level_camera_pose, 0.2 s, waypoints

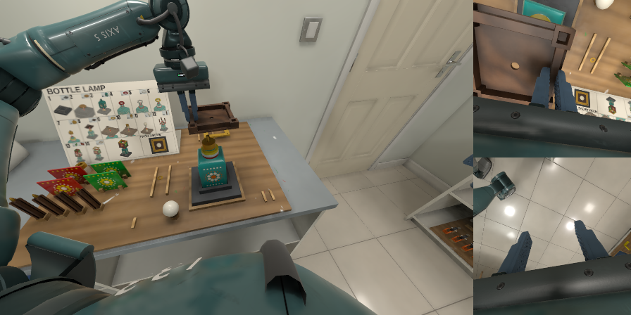R 425 205 184, -1 100 0, 64 0 77, 63. L -121 205 386, 0 100 0, -97 0 -24, 9. Base. Head 12 43. Camera 476, 0 68 73, 100 0 0
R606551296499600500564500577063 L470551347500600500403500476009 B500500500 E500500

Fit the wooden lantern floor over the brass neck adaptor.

L468552339500600499402500478000
